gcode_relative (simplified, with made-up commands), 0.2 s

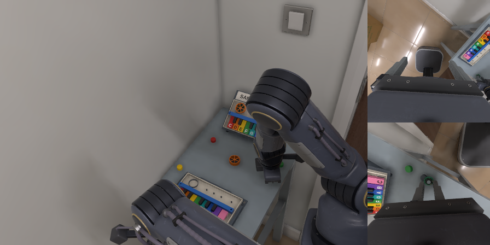R 222 -378 36, -11 -28 -95, -7 96 -28, 23. L 444 39 264, 0 0 -100, 0 -100 0, 110. Base. Camera 324 285 901, 18 -71 -68, -98 -13 -12

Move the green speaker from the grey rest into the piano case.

T1 G91 G1 X-0.8 Y-1.7 Z-4.6 A0.0 B0.1 C0.2 S22.8
